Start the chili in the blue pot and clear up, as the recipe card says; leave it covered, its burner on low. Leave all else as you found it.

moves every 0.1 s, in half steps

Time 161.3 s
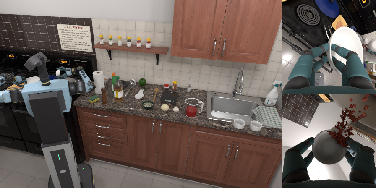C530 R285726742401503484515556419069t519459630i519545631m481544631r481459631e376736685 L215733702522567571579445528000t518508630i519495630m481492629r481506630e190704588

R519506500486516540500
R517506498488516537500
R514506499491514532500
R513504498492510525500
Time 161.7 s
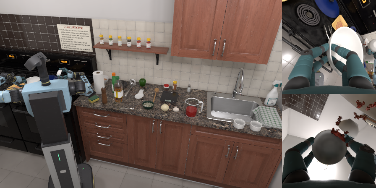C530 R288726743402481494496550414069t519459630i519545631m481544631r481459631e377745678 L215733702522567571579445528000t518508630i519495630m481492629r481506630e190704588

R508502498495506516500
hold
R504498498498502503500
R504498498499500502500
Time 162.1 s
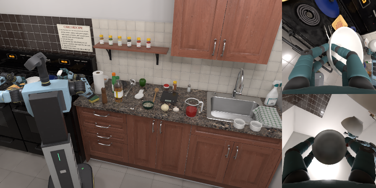C530 R289727743404474497490548413069t519459630i519545631m481544631r481459631e376748676 L215734702522567571579445528000t518508630i519495630m481492629r481506630e190704588

hold
hold
hold
hold
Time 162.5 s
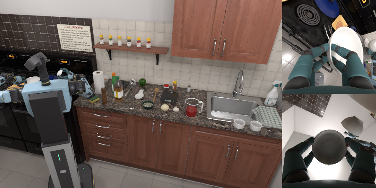C530 R289727743404473497490547413069t519459630i519545631m481544631r481459631e376748676 L215734702522567571579445528000t518508630i519495630m481492629r481506630e190704588

hold
R502498497
hold
hold
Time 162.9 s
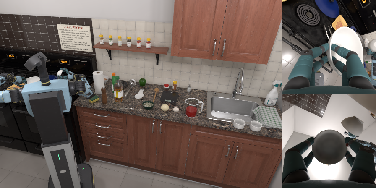C530 R289727743404473497490548413069t519459630i519545631m481544631r481459631e376748676 L215734702522567571579445528000t518508630i519495630m481492629r481506630e190704588

hold
hold
hold
hold
R499496497503496490500 L504472498
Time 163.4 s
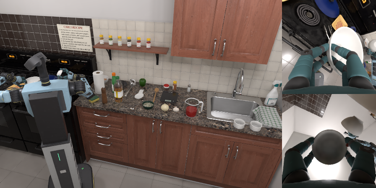C530 R289727743404473497490548413069t519459630i519545631m481544631r481459631e376748676 L215734702522567571579445528000t518508630i519495630m481492629r481506630e190704588

R495494497508492479500 L504442498
R490490497514484464500 L504398498
R486488496519480453500 L504374498
R482488494522476443500 L504376498
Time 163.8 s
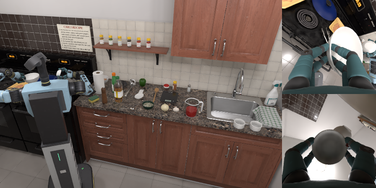C530 R286726743401491488505554416069t519459630i519545631m481544631r481459631e377741682 L215720702522567571579445528000t518508630i519495630m481492629r481506630e190703590

R481488493524476440500 L504400498
R480490491528476440500 L504438498
R480492486529476443500
R481494484531476444500
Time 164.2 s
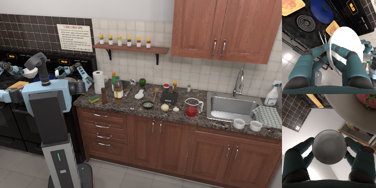C530 R282726742407528475537559428069t519459630i519545631m481544631r481459631e372725690 L215707702522567571579445528000t518508630i519495629m481492629r481506630e190702594

R482498483533476445500
R485500482537476445500 L502496497t501477486r500465473
R486502480539474446500
R486504480539474449500
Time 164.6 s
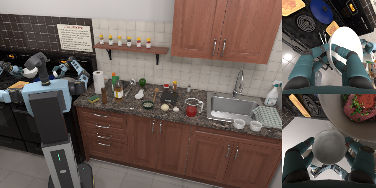C530 R279727739426561472565555447069t519459630i519545631m481544631r481459631e363710692 L215707702522567571579445528000t518508630i519495629m481492629r481506630e190701594

R489506480541474450500
R492510479544476454500
R494512478545476455500
R495514476547476456500
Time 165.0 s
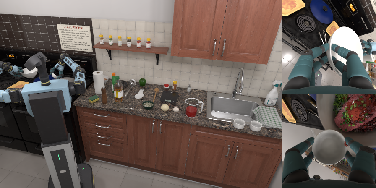C530 R278730736451585481585543471069t519459630i519545631m481544631r481459631e355701691 L215707702522567571579445528000t518508630i519496629m481492629r481506630e190701594

R497516477549476457500
R499518478551474461500
R502520480550474462500
R506522482551474465500
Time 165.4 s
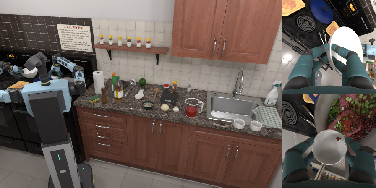C530 R277733734475597503597525495069t519459630i519545631m481544631r481459631e353698690 L215707702522567571579445528000t518508630i519496629m481492629r481506630e190701594

R510522483553476466500
R519518488551480469500e514502504
R535508493545486475500 Le502496501
R565492504532498482500
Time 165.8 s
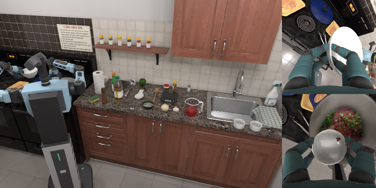C530 R280737732492595530599505512069t519459630i519545631m481544631r481459631e356698691 L215707702522567571579445528000t518508630i519496629m481492629r481506630e190702595

R595474512518510490500
R621460520508522495500
R635452524501528498500
R640448527498532499500
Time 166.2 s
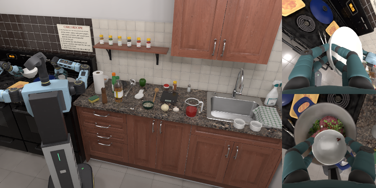C530 R298731736499592539600500503069t519459630i519545631m481544631r481459631e371696693 L215707702522567571579445528000t518508630i519496629m481492629r481506630e190701594

R640446527498532499500
R640446527498532499500
R640446527498532499500
R642448528498532499500
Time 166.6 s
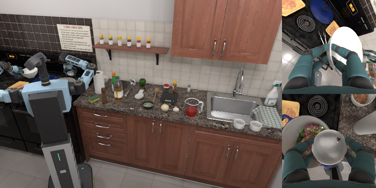C530 R321723741507592538599499485069t519459630i519545631m481544631r481459631e386693691 L215707702522567571579445528000t518508630i519496629m481492629r481506630e190701594

R642448528498532499500
R643448526500532500500e566474474
R638448526500532500500e561472471
R618454521500526500500
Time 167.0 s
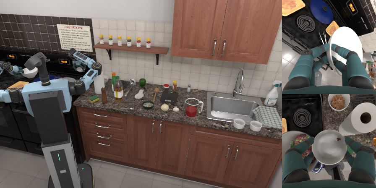C530 R342715745513592537595499469069t519459630i519545631m481544631r481459631e399689686 L215707702522567571579445528000t518508630i519496629m481492629r481506630e190701594

R589466515499520502500
R553480508500512500500
R524490503
hold
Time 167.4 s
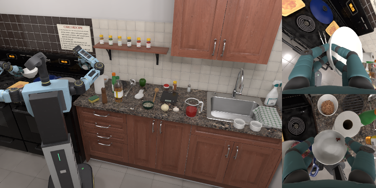C530 R357710748516592535591500458069t519459630i519545631m481544631r481459631e403688684 L215707702522567571579445528000t518508630i519496629m481492629r481506630e190701594

hold
hold
hold
hold
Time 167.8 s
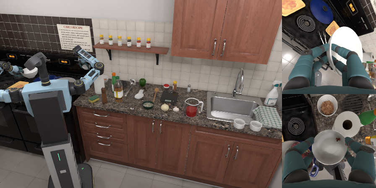C530 R357710748517592535591499458069t519459630i519545631m481544631r481459631e403688684 L215707702522567571579445528000t518508630i519496629m481492629r481506630e190701594

B500498498
B501491493
B501481485
B501471477
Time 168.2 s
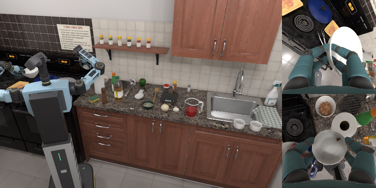C530 R361709748518592535590499457069t519459630i519545631m481544631r481459631e408688683 L219708705523567571579444526000t518508630i519496629m481492629r481506630e193701598

B502461470
R514500499499500502500 B502452463
B502445457
B502440452
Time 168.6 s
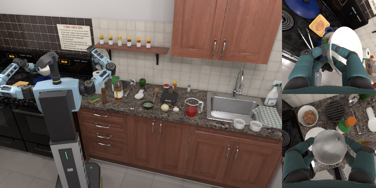C530 R397710748521592532585499448069t519459630i519545631m481544631r481459631e435688679 L251707720530567568582445518000t518508630i519496629m481492629r481506630e212701616

B502435449
B501431446
B501429444
B501430444
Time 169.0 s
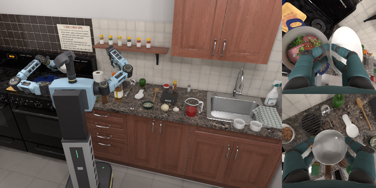C530 R446710742525592529576499435069t519459630i519545631m481544631r481459631e474688668 L298707736540567562583445506000t518508630i519496629m481492629r481506630e244701639

B502431446
B502434448
B502439452
B501445456
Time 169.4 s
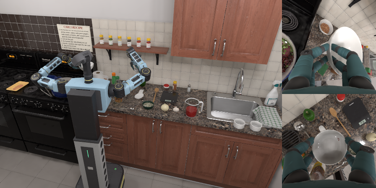C530 R495710728529593524566499425069t519459630i519545631m481544631r481459631e510688651 L347707745549567555583445493000t518508630i519496629m481492629r481506630e278701657

B501452462
B501460469
B502470476
B502480484
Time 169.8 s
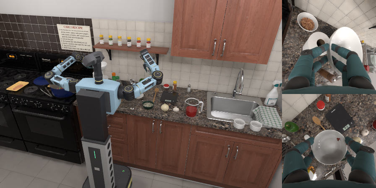C530 R521710716531593522559500419069t519459630i519545631m481544631r481459631e531688637 L376707746553567551583445486000t518508630i519496629m481492629r481506630e301701665

B501490492
hold
hold
hold
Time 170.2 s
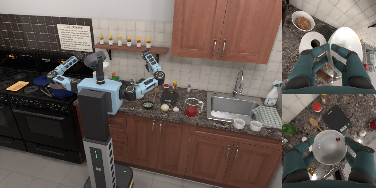C530 R526710714532592521557499418069t519459630i519545631m481544631r481459631e534688635 L381707747555567550582445484000t518508630i519496629m481492629r481506630e304701666

hold
hold
hold
hold
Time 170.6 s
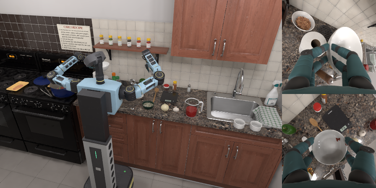C530 R527710714532592521557499418069t519459630i519545631m481544631r481459631e534688635 L382707747555567550582445484000t518508630i519496629m481492629r481506630e304701666

R498498496
hold
hold
hold
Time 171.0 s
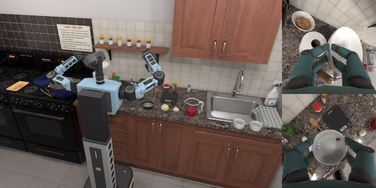C530 R526710714532592521557499418069t519459630i519545631m481544631r481459631e534688635 L381707746555567550582445484000t518508630i519496629m481492629r481506630e304701666

R519512491500504500500 L500496496500500500500
R540530484500510500500
R571554474500516500500
R595572465500522500500
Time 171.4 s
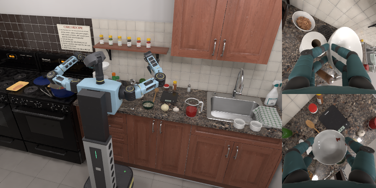C530 R534716712533592519552499415069t519459630i519545631m481544631r481459631e536690633 L381707746554567550582445484000t518508630i519496629m481492629r481506630e304701666

R611582461500524500500
R617586460500526500500
R614586460500526500500
R614586460501526498500
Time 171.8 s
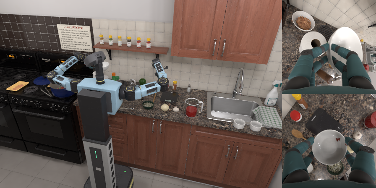C530 R554731705535593514538499408069t519459630i519545631m481544631r481459631e541696624 L381707746554568550582446484000t518508630i519496629m481492629r481506630e304701666

R614586460501526498500
R614588460501526498500 L499496497
R614586460501526498500
R611586461501526498500
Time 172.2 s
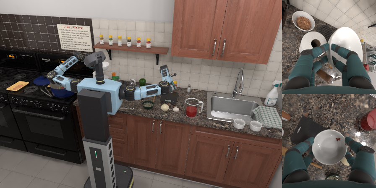C530 R573746699537592508524499403069t519459630i519545631m481544631r481459631e543701618 L381707746554568550582446484000t518508630i519496629m481492629r481506630e304701667

R614586460501528498500
R613586462501526498500
R611586461501526498500
R605588464501524498500
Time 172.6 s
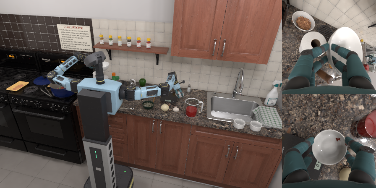C530 R593761692538592502508499400069t519459630i519545631m481544631r481459631e543706619 L381707746554568550582446484000t518508630i519496629m481492629r481506630e304701667

R582594472501520498500
R555598481501514498500
R527588490
R510570494
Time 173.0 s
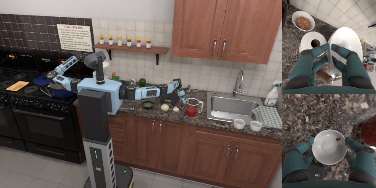C530 R603778689538592499500499400069t519459630i519545631m481544631r481459631e540712626 L382707746554568550582446484000t518508630i519496629m481492629r481506630e304701667

R499546497
R497528498t499524496i500462492m500462492r500536491
Rt500508500i500487500m500487500r500513500
Rt500499500i500501500m500501500r500499500
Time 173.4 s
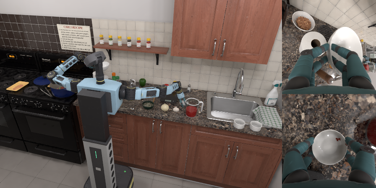C530 R603783689539592499500499400071t519458630i519546631m481545631r481458631e539715628 L381707746554568550582446484000t518508630i519496629m481492629r481506630e304701667

Rt500497500i500503500m500503500r500497500
Rt500495500i500504500m500504500r500495500
Rt500485500i500513500m500513500r500486500
Ri500512500
